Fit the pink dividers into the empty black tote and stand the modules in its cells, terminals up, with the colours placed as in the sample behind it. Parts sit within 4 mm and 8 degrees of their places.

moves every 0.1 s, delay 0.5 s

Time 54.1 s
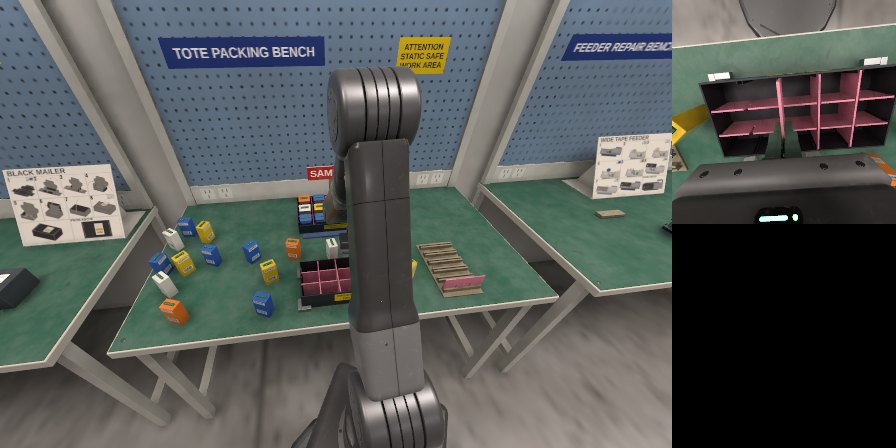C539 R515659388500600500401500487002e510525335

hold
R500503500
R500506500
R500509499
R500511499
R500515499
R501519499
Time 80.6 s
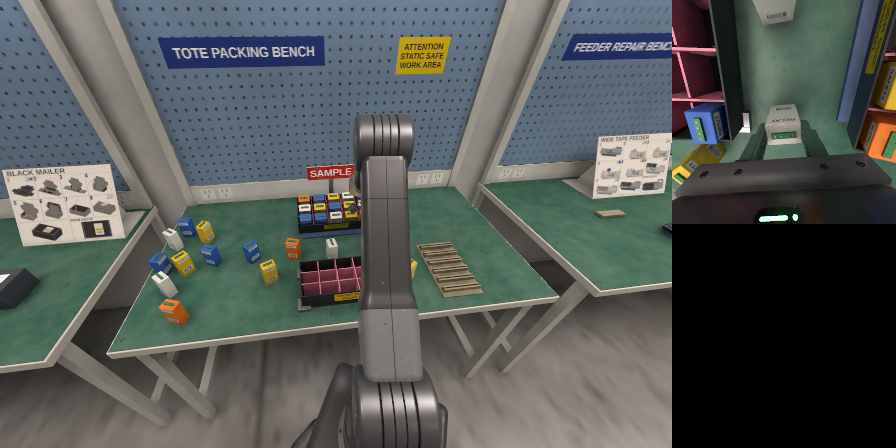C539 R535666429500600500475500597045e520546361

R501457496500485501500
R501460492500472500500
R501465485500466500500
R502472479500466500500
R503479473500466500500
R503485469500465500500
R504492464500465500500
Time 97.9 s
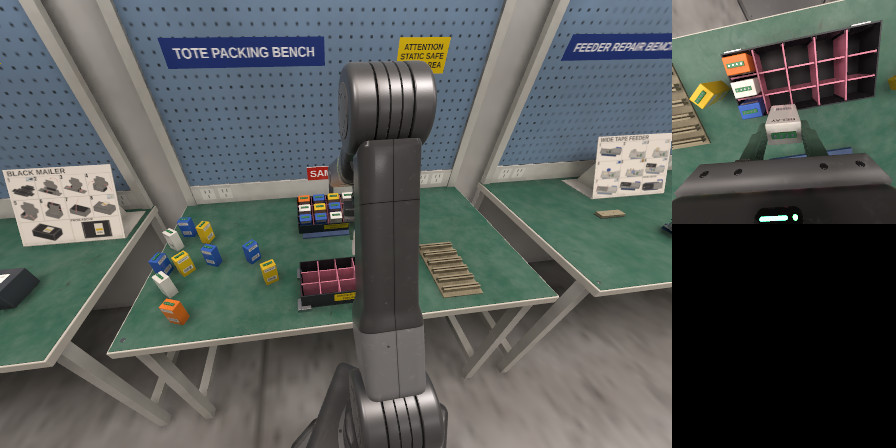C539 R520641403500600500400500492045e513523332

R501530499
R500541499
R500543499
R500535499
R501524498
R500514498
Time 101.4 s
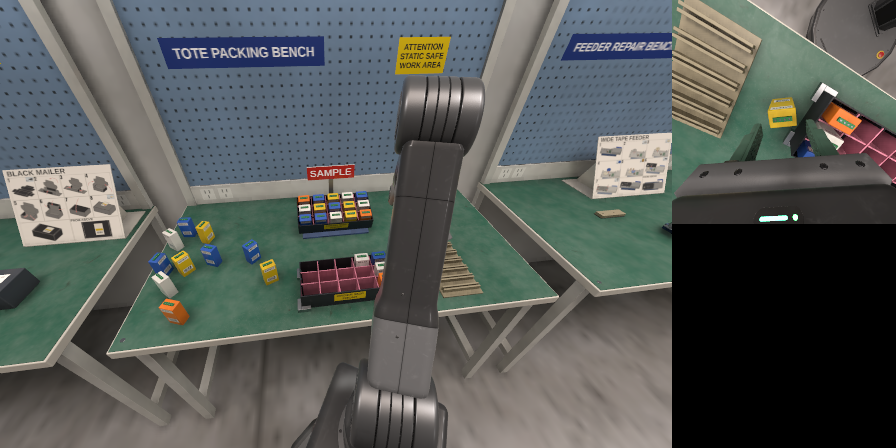C539 R561656395500600500426500433062e532528340

R499524499
R499519499
R499511498
R500503499500500500500
R500499499
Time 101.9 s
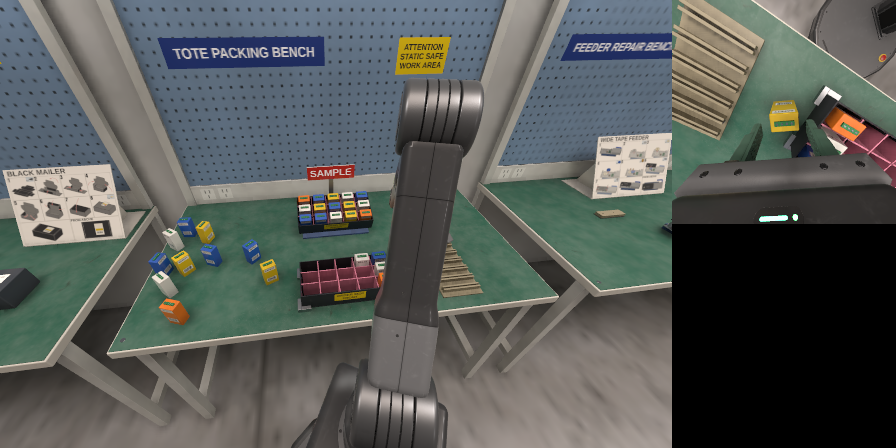C539 R561659395500600500427500432062e533529341

R500499499500500500472
hold
hold
hold
hold
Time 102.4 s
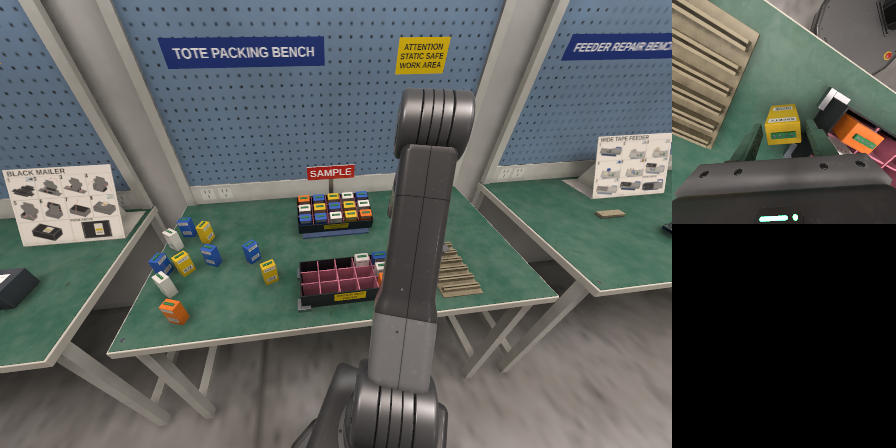C539 R561666395500600500426500432062e534533346

hold
R500485499
R499468499500501500500
R498453499500505500500
R493447498500510500500
R478453496500517500500
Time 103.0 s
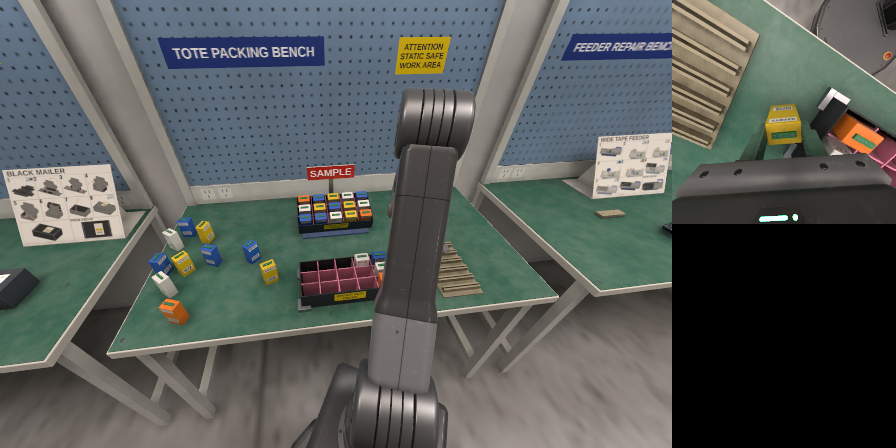C539 R561666395500600500426500432045e534533346

R462465495500523500500
R450483493500524500500
R444496492500521501500
R446503492500518501500
R453504493500516501500
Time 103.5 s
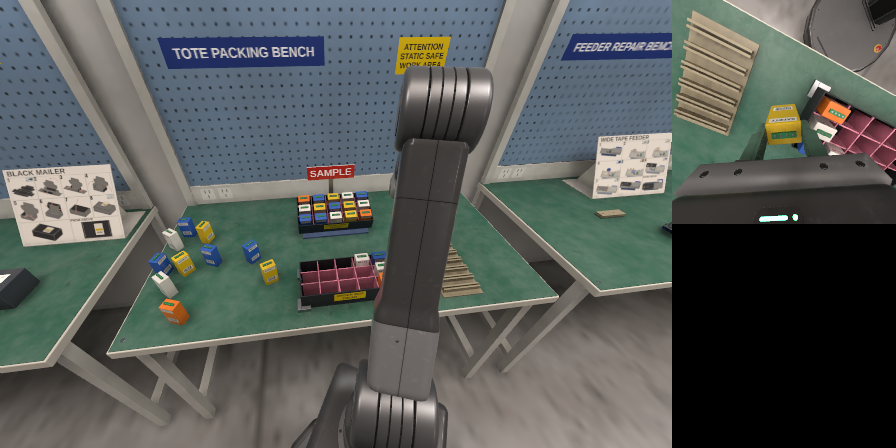C539 R558646394500600500419500441045e531525334

R465503494500512501500
R477502496500508501500
R489501498
hold
hold
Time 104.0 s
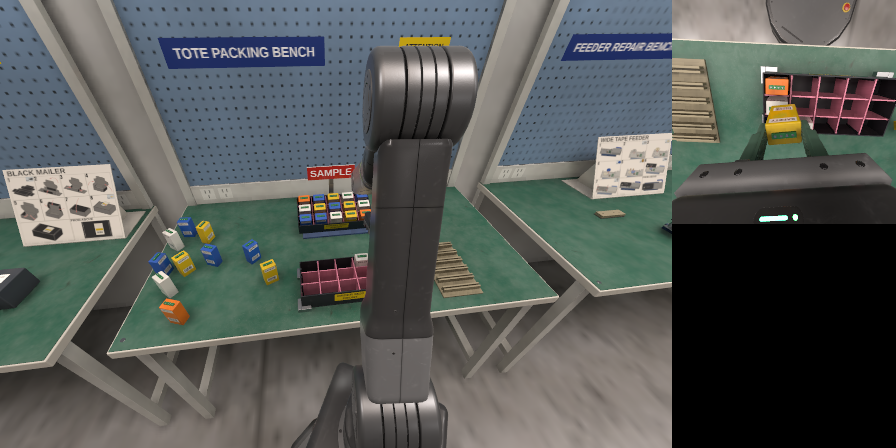C539 R532640391501600500403501477045e520519324

hold
R501515499
R501531499
R501541500
R500542500
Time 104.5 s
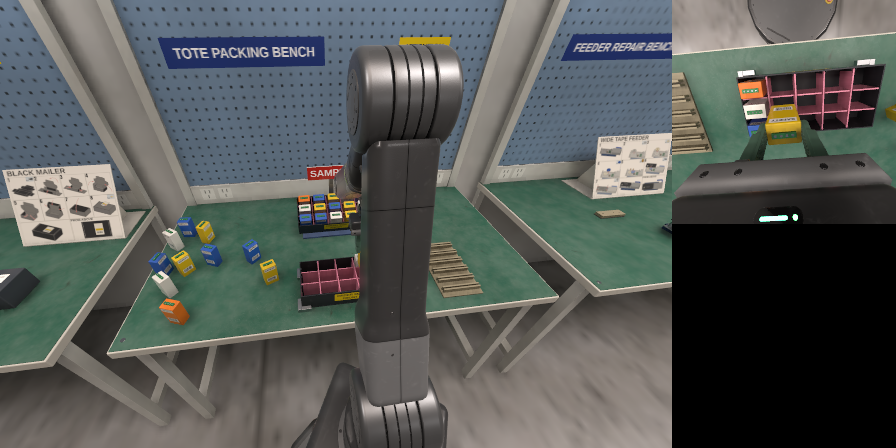C539 R523641390500600500401500486045e516519323

R500535499
R500525499
R500514499
R500508498
hold
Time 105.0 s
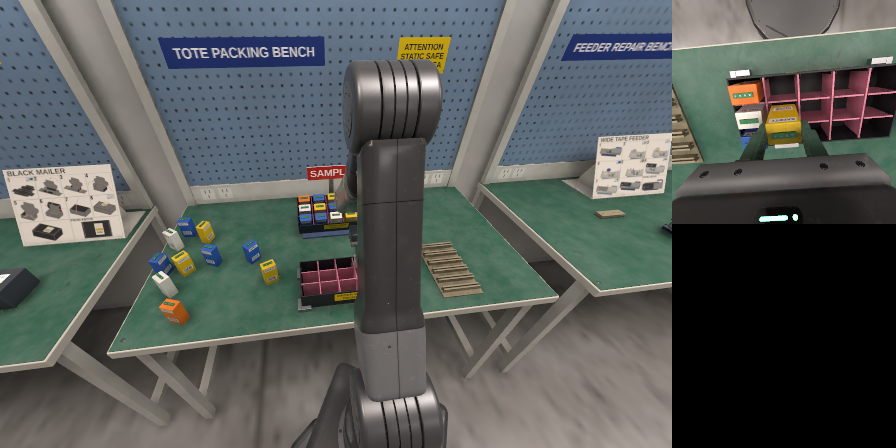C539 R523655390500600500401500486045e515523331

hold
hold
R501501499500500499510
R501501499500500499504
hold
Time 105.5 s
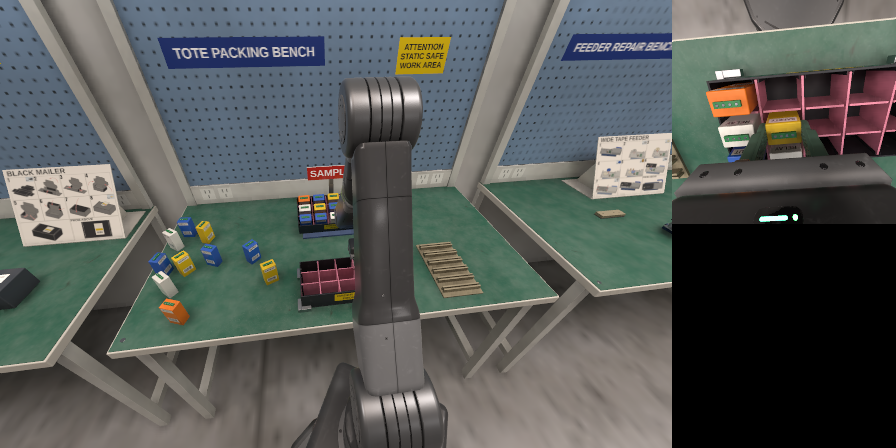C539 R523665390500600500401500486045e513528341

R501501499500500500500
hold
hold
hold
hold
R500482499
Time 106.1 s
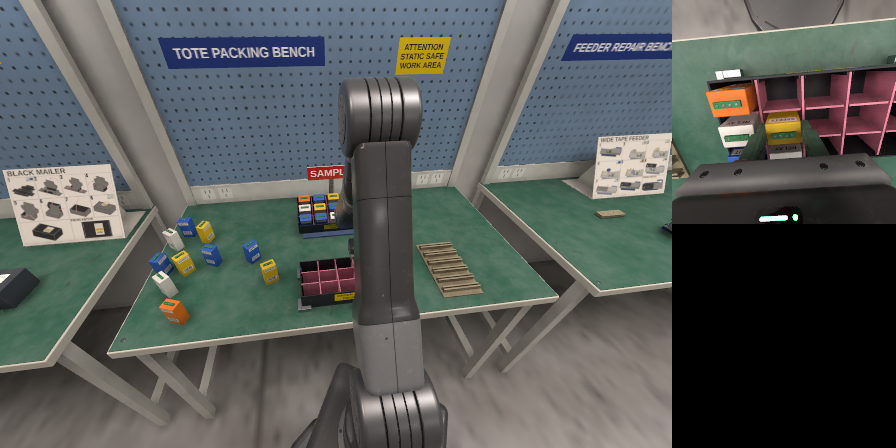C539 R523665390500600500401500486055e513528341

R497466499
R483461499500498500500
R465467501500496500513
R449481502500493500500
R441496502500491500500
R437504503500490500500
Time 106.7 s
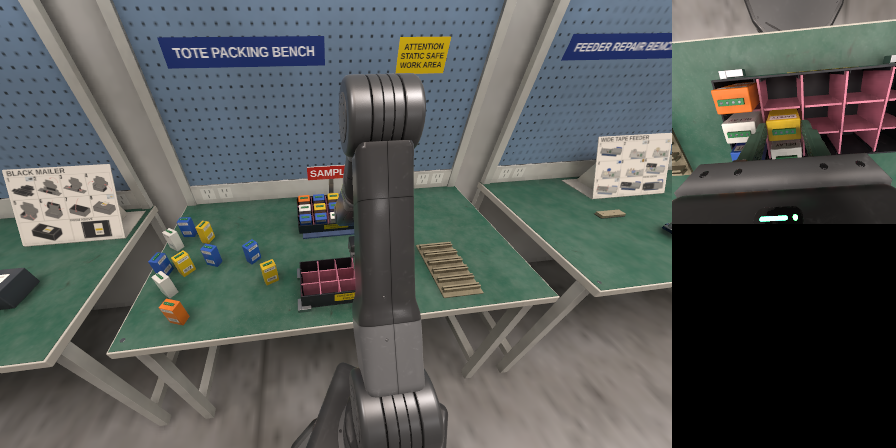C539 R523661390500600500401500486049e513527339

R436506503500490501500
R436506502500491501500
R437507502500491501500
R437507502500491501500
R437506503500491501500
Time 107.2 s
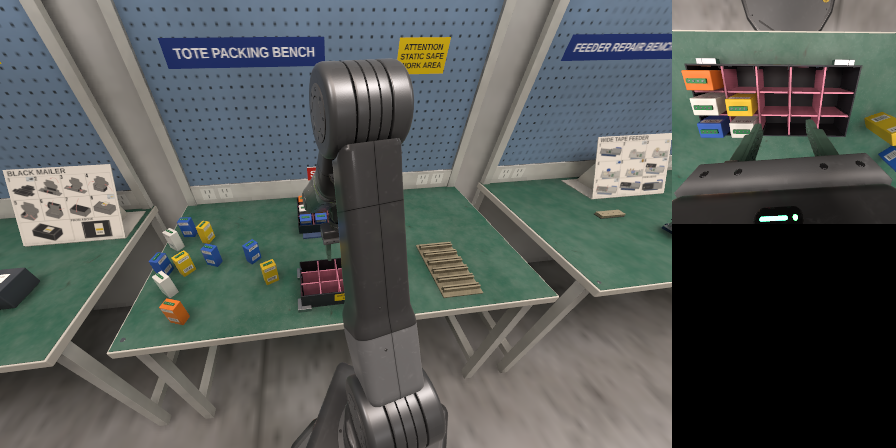C539 R499650391501600500403501475062e506522329

R440505502500491500500
R447505502500492500500
R460504501500494501500
R474503501500496501500
R488501501
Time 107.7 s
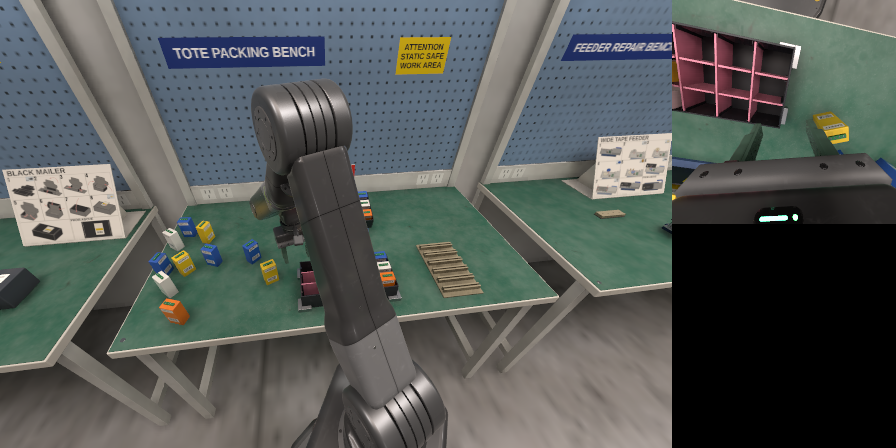C539 R465654392500600500409500459062e489528331

R497500500
hold
hold
hold
hold
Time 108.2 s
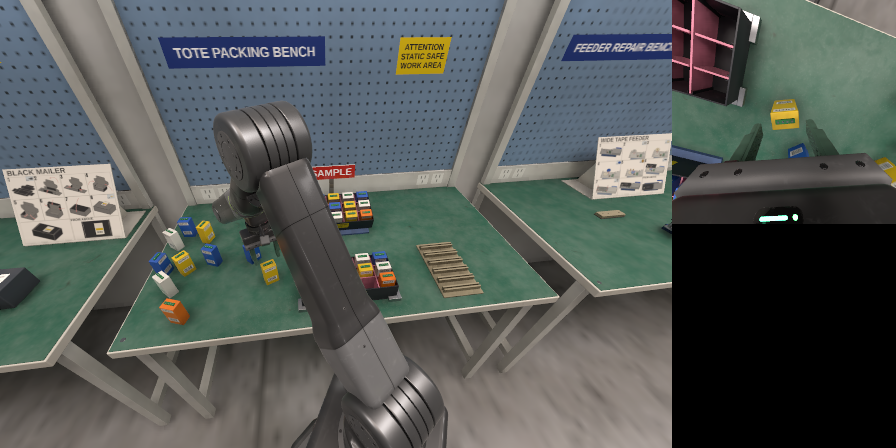C539 R443656394501600500414501449062e476535333

hold
R502499500
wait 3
R501511498
R501523497
R501525498
R501519499
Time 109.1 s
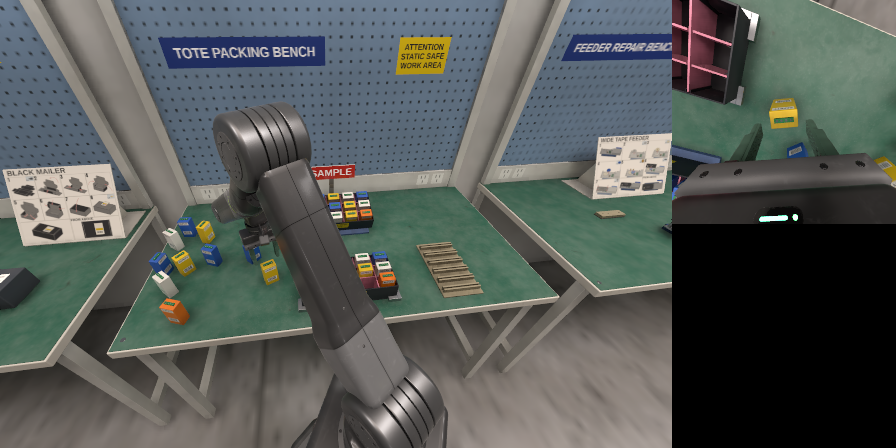C539 R443656394500600500414500449062e475535333

R501510499
R501503499
hold
R501499500500501500472
hold
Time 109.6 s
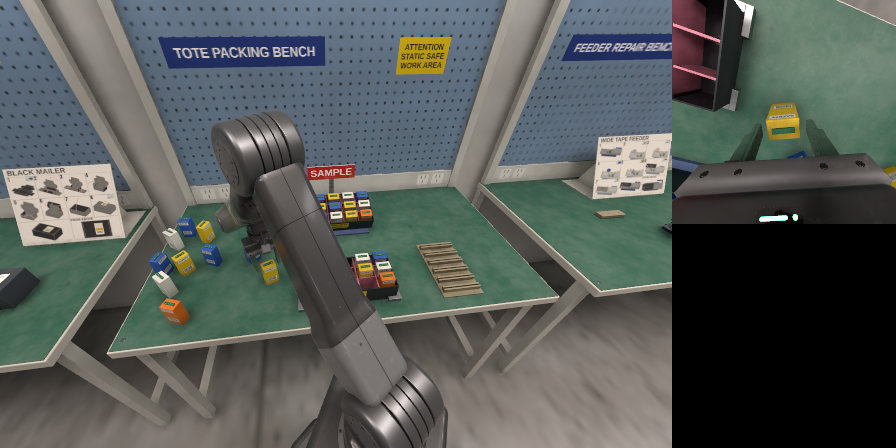C539 R443665393500600500414500449062e473538336

hold
hold
hold
hold
hold
hold
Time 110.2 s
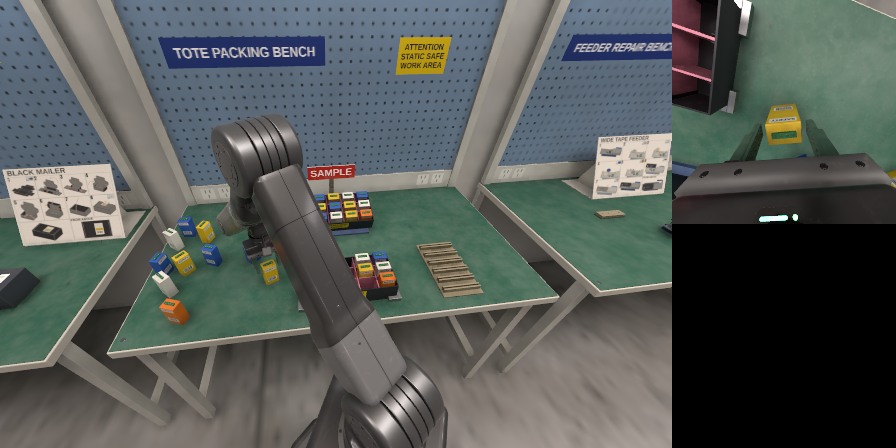C539 R443666393500600500414500449062e472540337

R500484499
R502467499
R508452498500503501500
R516448496500506500500
R532455493500508500500
R546469491500509500500
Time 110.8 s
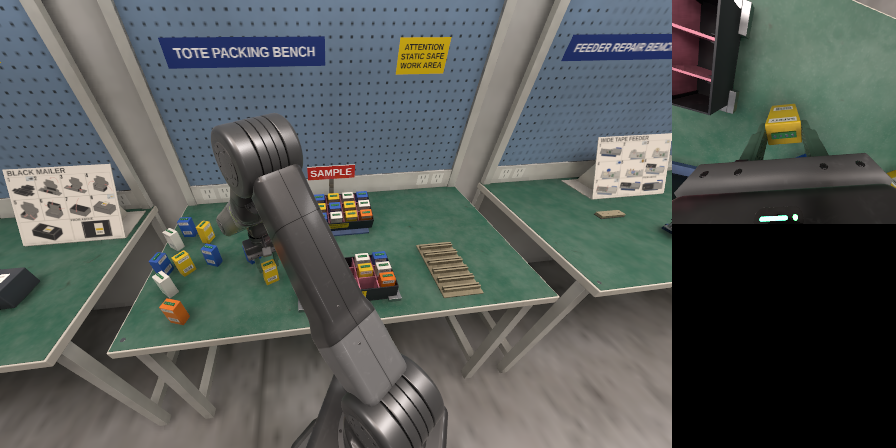C539 R443666393501600500414500450045e472540337

R556483489500509500500
R559494488500508500500
R560499488500507499500
R561501488499506499500
R561501488500506500500
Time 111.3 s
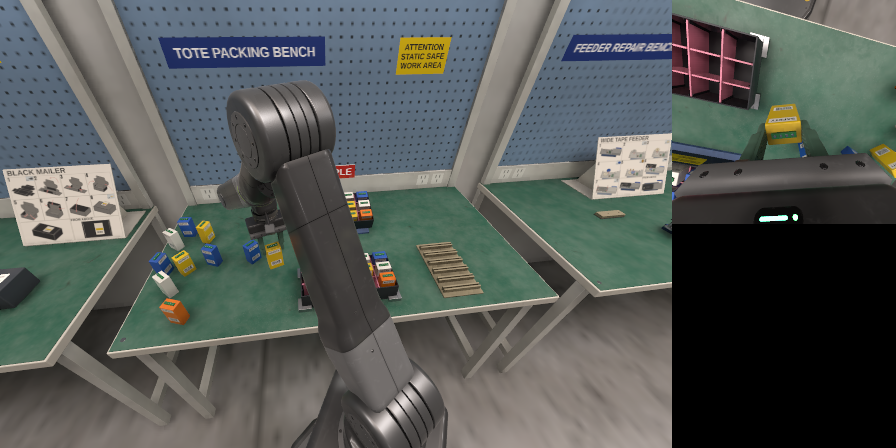C539 R453642392500600500409500458045e484528327

R561501488500507500500
R561501488500507499500
R560501489500507499500
R556501490500506499500
R550501490500505499500
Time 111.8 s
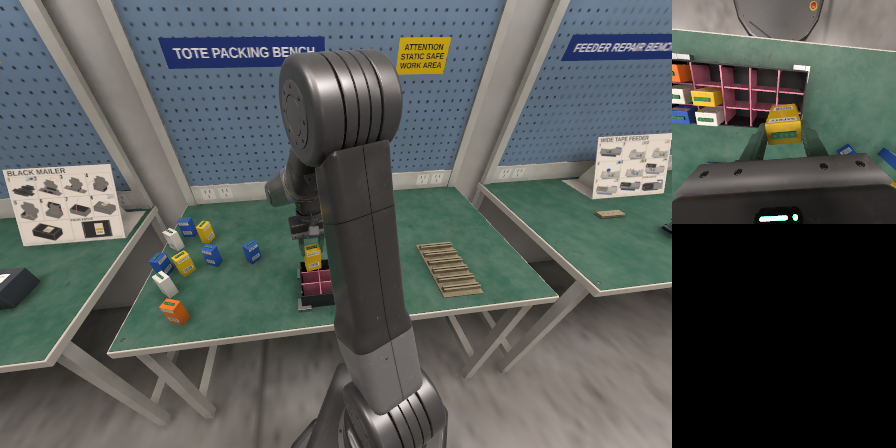C539 R485640386499600500404499471045e500519320

R538501492500504499500
R525500495500503499500
R512500498
R504500499
hold
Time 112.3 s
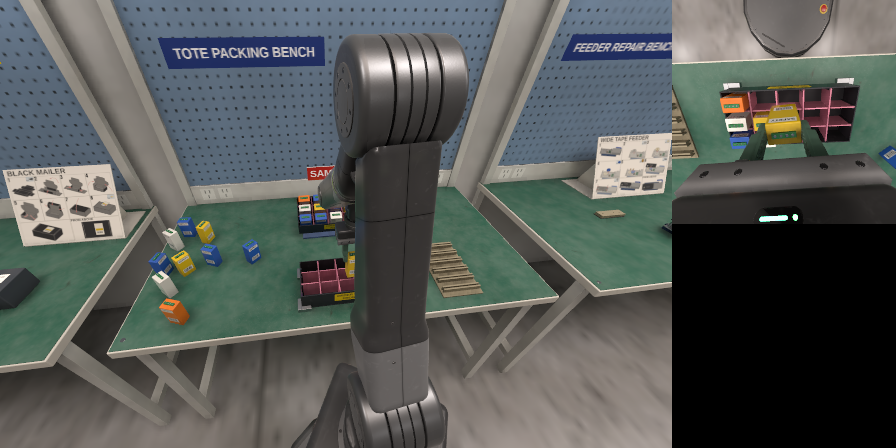C539 R516641380499600500401499483045e513516316

hold
R500514500
R500530501
R500541501
R500543500
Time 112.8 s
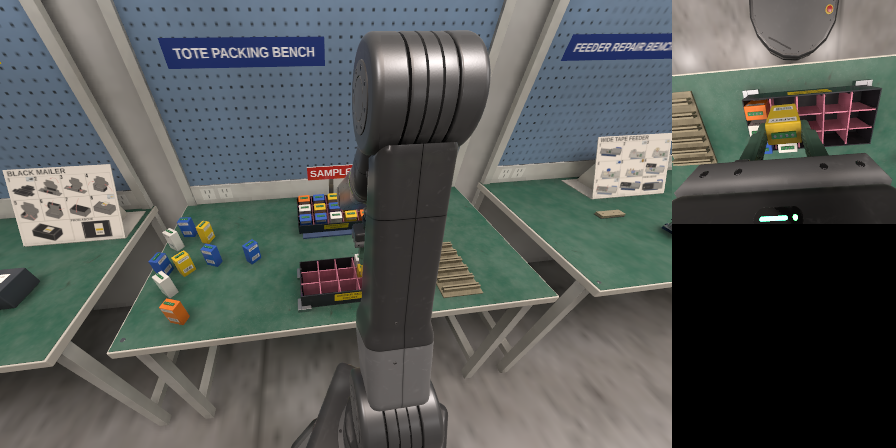C539 R525641378500600500401500486045e517516315

R500535499
R500524499
R500514499
R500508499
R500503499
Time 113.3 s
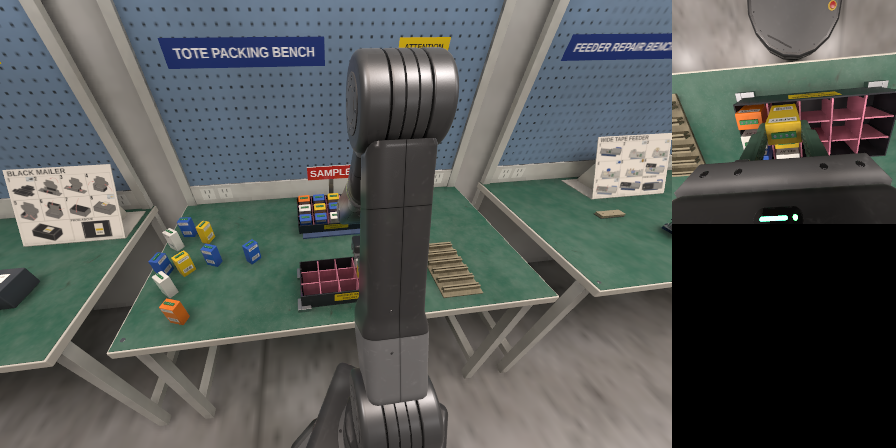C539 R525655378500600499401500486045e515519325

hold
hold
R501501499500500501510
R501501499500500501504
R500501499500500500500
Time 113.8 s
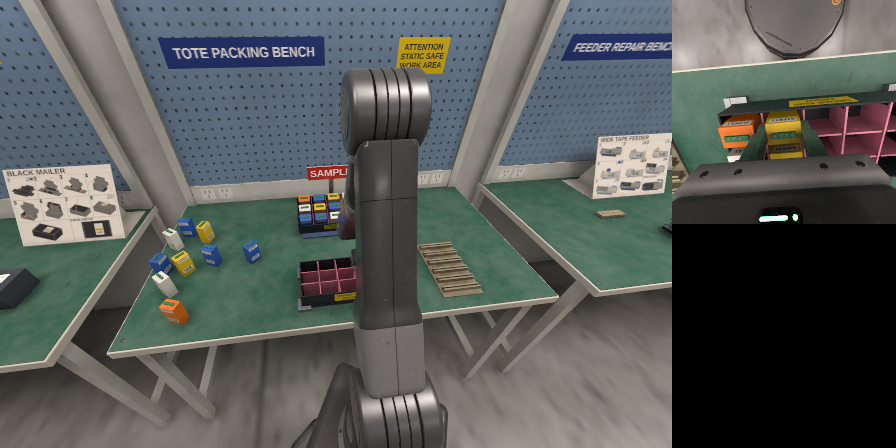C539 R525665378500600500401500486045e514525336

hold
hold
hold
hold
hold
R501487499
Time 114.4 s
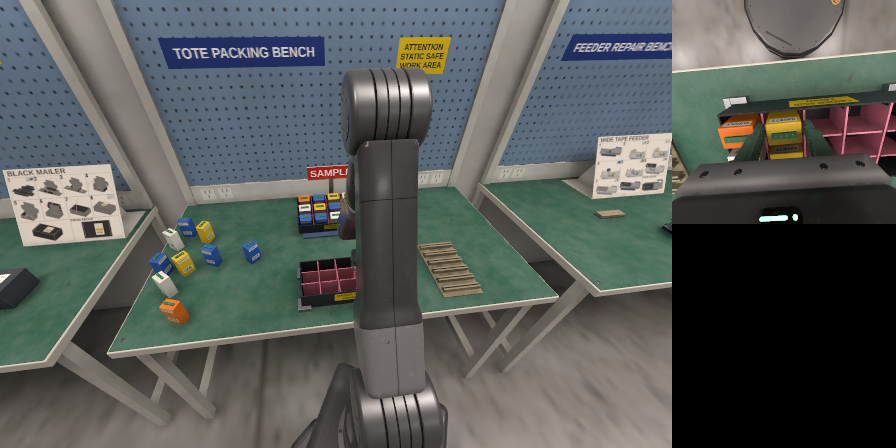C539 R525666378500600500401500486051e514525336

R501474499
R500465499
R500464499500500500513
R500471499
R500481499
R500491499
hold
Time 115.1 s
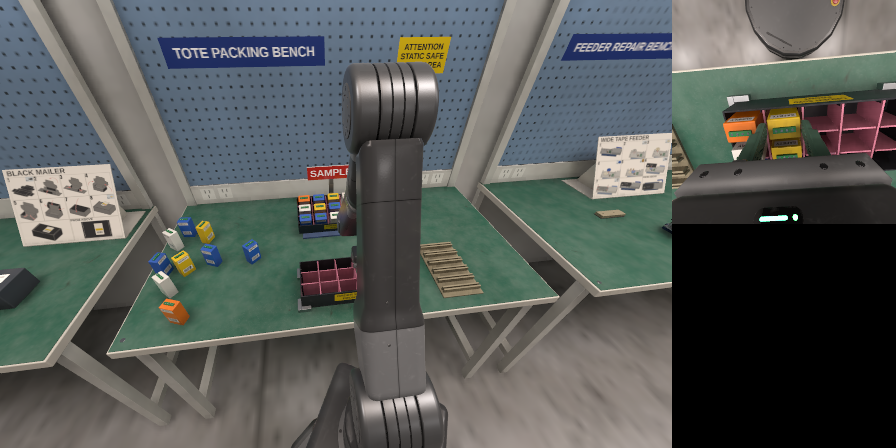C539 R525660378500600500401500486049e515523331

hold
hold
hold
hold
B500501501
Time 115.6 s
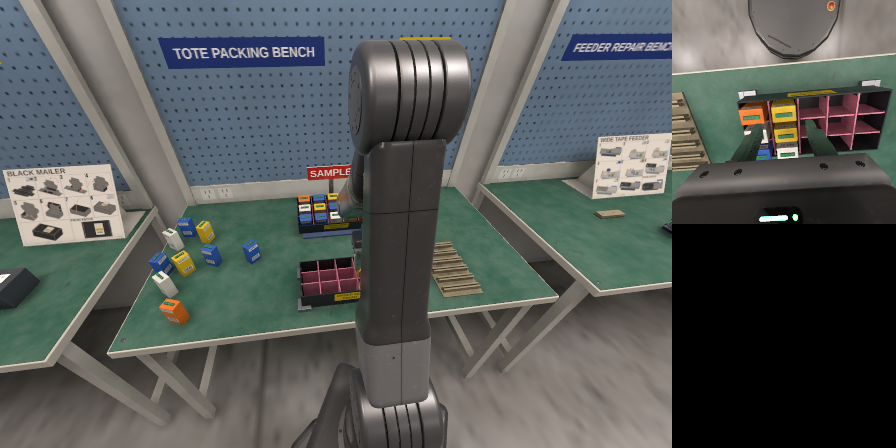C539 R525647378500600500401500486062e516517320

B498508507
B496521519
R498499500 B493536532
B490548541
B487555547
B487556550
B488553548
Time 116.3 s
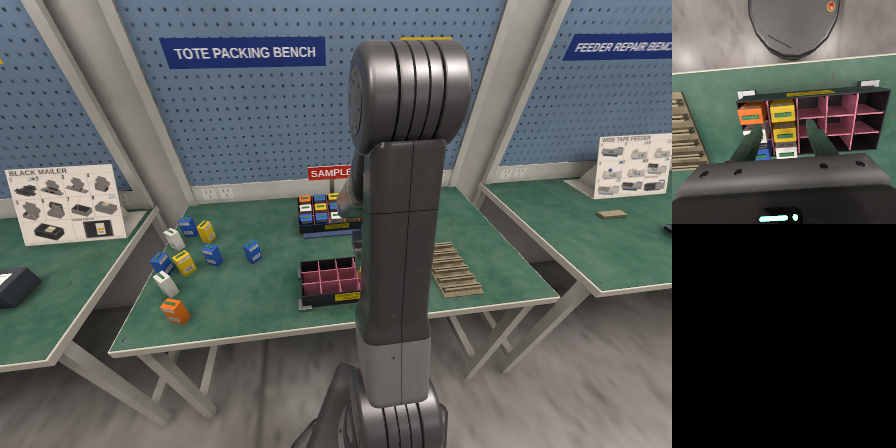C539 R524648378500600500401500486062e515517320

B490546541
B492535531
B495521519
B499509509
B501512511
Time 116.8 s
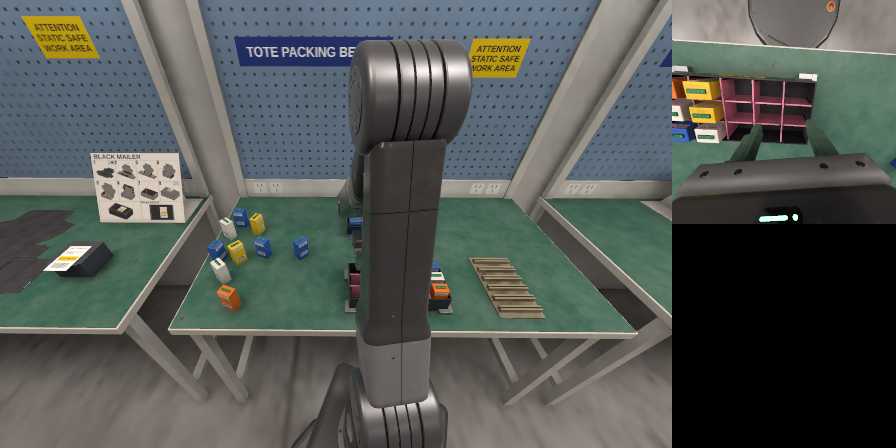C539 R525647378500600500401500486062e516517320

B502525523
B502541537
B503551546
B503557551
B502557552
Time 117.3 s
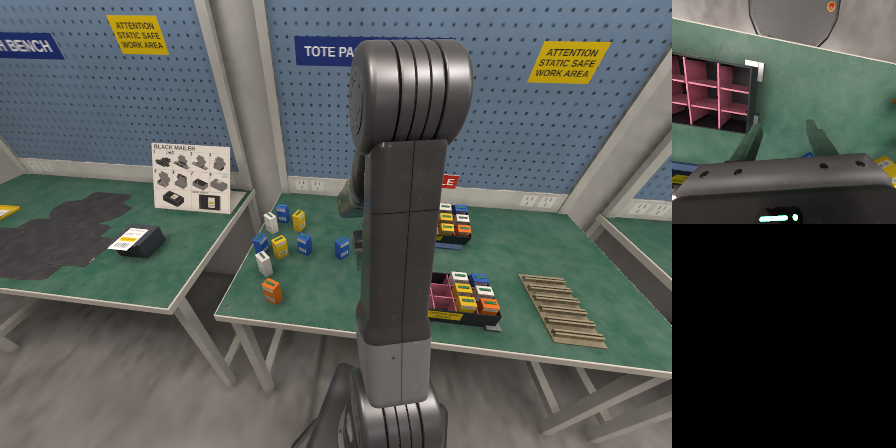C539 R526647378500600500401500486062e517517320

B502553548
B502544541
B502532530
B501517516
hold
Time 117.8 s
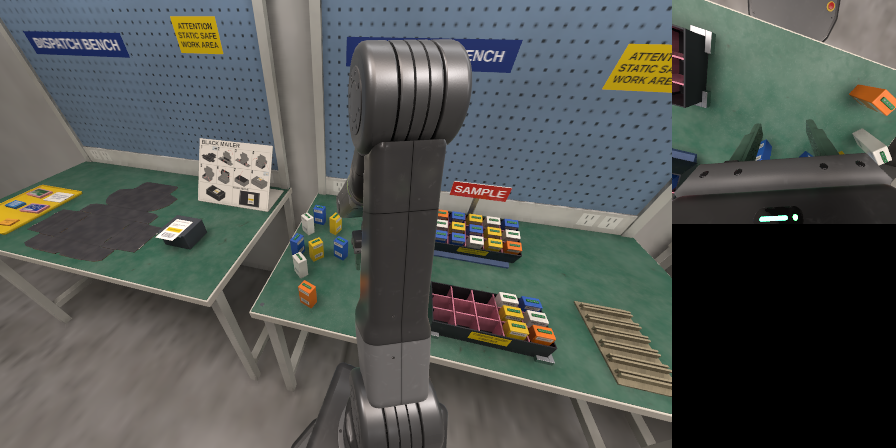C539 R525648378500600500401500486062e516517320

hold
hold
hold
hold
hold
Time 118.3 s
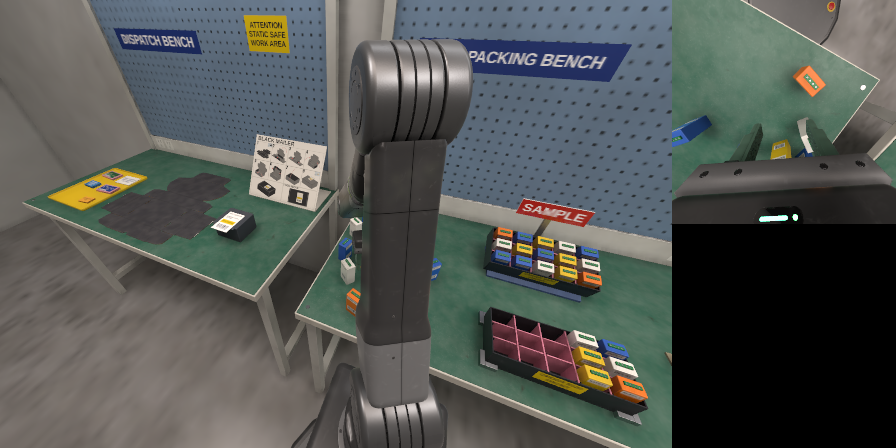C539 R526648378500600500401500486062e517517319

R500500501500499500500
R500503513500496500500
R501507529500492500500
R501511544500488500500
R500513552500486500500
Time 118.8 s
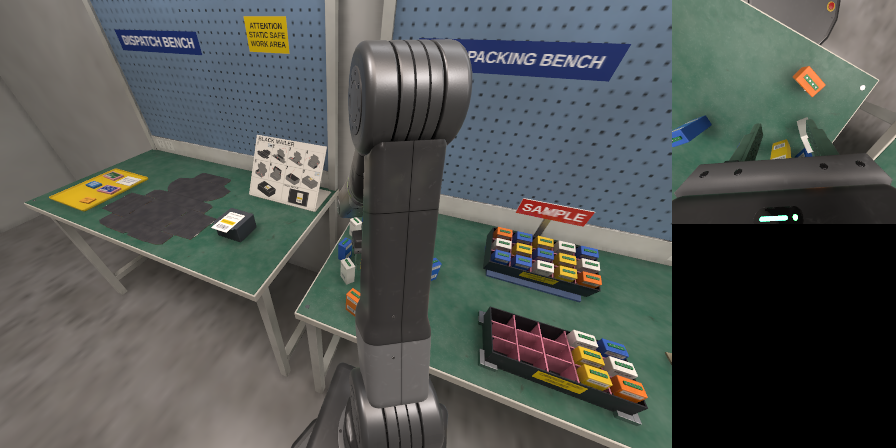C539 R525647378500600500401500486062e516517320

R500512551501486500500
R501511546501487500500
R501508534501490500500
R500505522501494500500
R500501509
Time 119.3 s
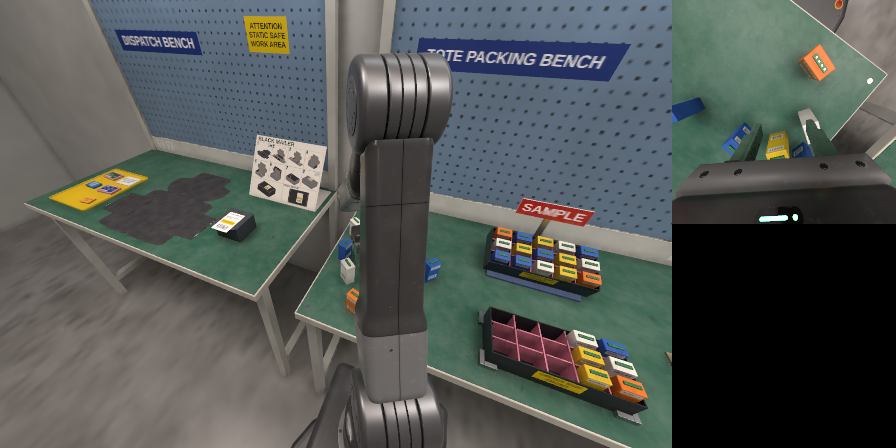C539 R525650390500600500403500475062e515522330

hold
hold
R501499499500500500500
hold
R500506499500501500500
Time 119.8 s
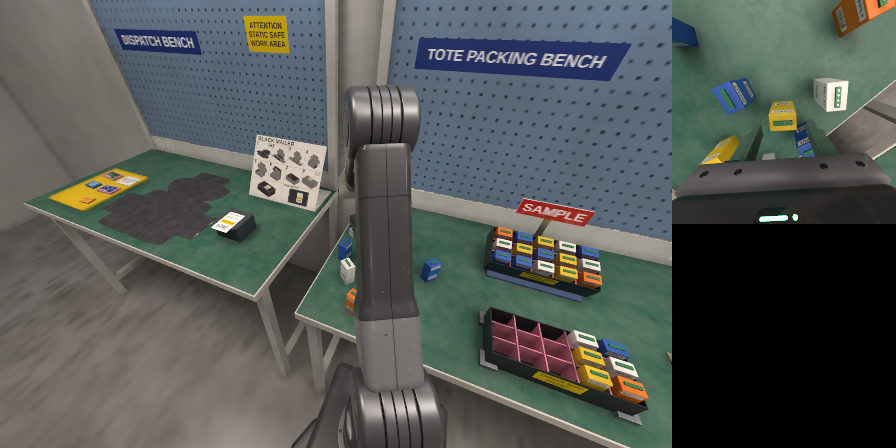C539 R525656411500600500410500456062e515532346

R500517497500504500500
R500523497500504500500
R501521498
R501514498
R500506498
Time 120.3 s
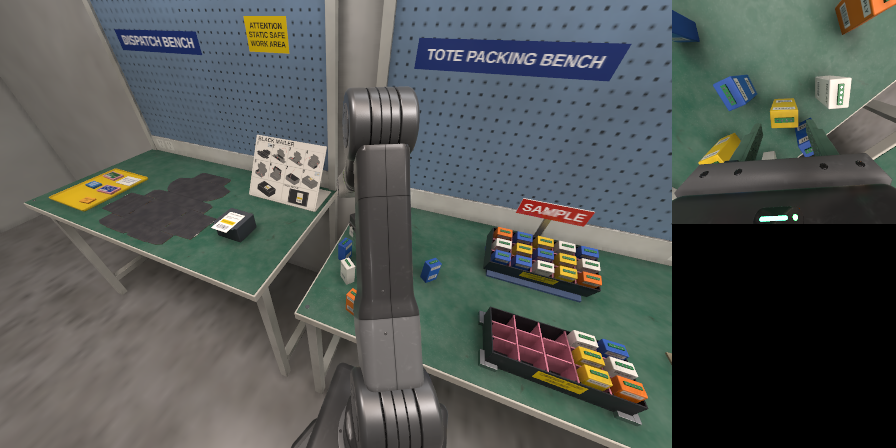C539 R525656412500600500410500456062e515532347

R500501499
hold
R501499499500500500472
hold
hold
